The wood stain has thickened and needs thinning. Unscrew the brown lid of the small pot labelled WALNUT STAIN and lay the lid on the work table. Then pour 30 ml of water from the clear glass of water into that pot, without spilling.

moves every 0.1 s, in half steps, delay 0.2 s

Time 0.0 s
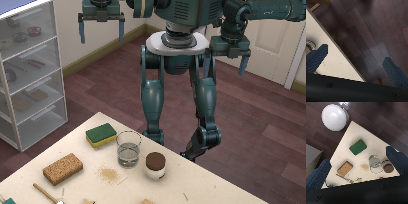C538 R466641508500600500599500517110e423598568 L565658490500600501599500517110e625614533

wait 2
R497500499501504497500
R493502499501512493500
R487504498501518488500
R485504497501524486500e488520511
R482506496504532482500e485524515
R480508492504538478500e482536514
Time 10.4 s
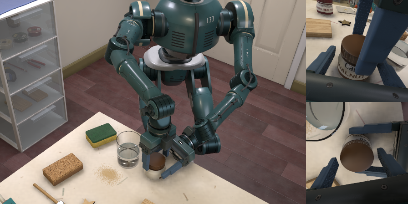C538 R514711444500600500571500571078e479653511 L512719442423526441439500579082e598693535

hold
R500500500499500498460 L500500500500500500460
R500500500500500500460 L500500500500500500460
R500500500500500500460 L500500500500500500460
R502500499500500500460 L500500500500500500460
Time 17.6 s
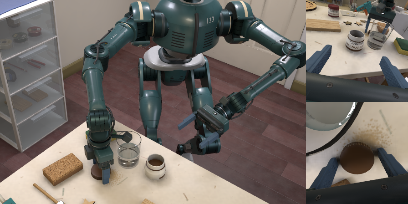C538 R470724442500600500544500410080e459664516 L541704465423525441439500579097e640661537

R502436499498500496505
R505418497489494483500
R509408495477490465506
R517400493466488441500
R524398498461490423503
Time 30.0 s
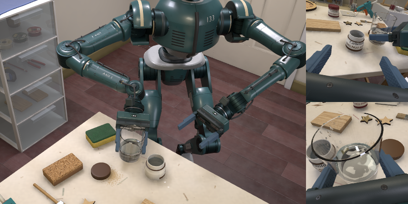C538 R493711451500546411400495497074e431674539 L541704465423525441439500579097e640661537

R500524500
R500514500
R500506500
hold
hold
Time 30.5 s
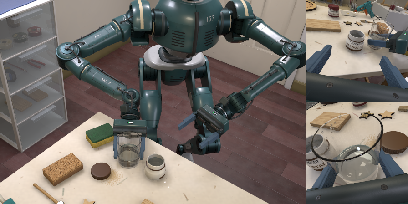C538 R493717451503542409400500497074e429678541 L541704465423525441439500579097e640661537

hold
hold
R500502500500500500514
hold
hold
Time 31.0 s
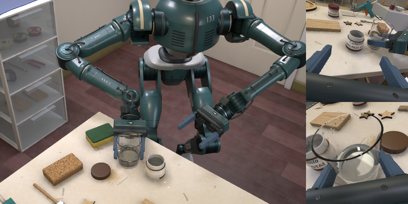C538 R493717451503542409400500497075e430678541 L541704465423525441439500579097e640661537

hold
R500498504
R499496512
R499490523
R498484539500500500503
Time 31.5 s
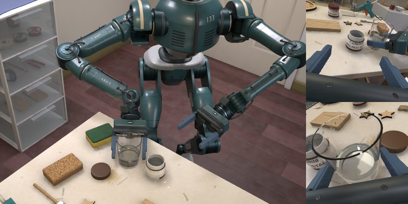C538 R493717452503542409400500497088e429678541 L541704465423525441439500579097e640661537

R499470553500500500506
R498454560
R499438557500500500506
R499424548
R499424537500502500504
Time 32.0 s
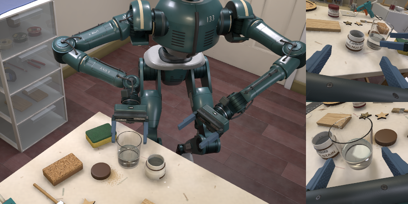C538 R492709465503542409400500497098e425675547 L541704465423525441439500579097e640661537

R500440525
R500464513
R500484504
R500496500
hold
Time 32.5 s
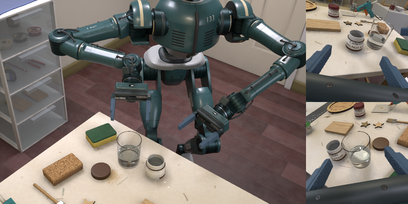C538 R492694472502542409400500498104e421669551 L541704465423525441439500579097e640661537

hold
hold
hold
hold
hold
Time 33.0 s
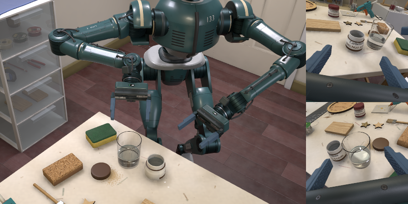C538 R492693472502542409400500498104e421669551 L541704465423525441439500579097e640661537

hold
hold
hold
hold
hold
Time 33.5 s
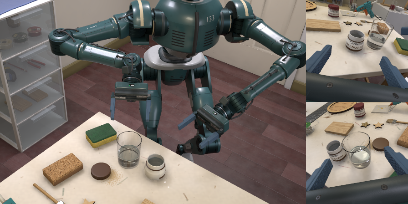C538 R492693472502542409400500498104e421669551 L541704465423525441439500579097e640661537

hold
hold
hold
hold
hold
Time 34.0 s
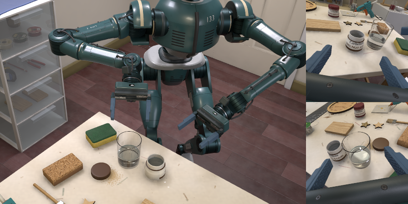C538 R492693472502542409400500498104e421669551 L541704465423525441439500579097e640661537

done
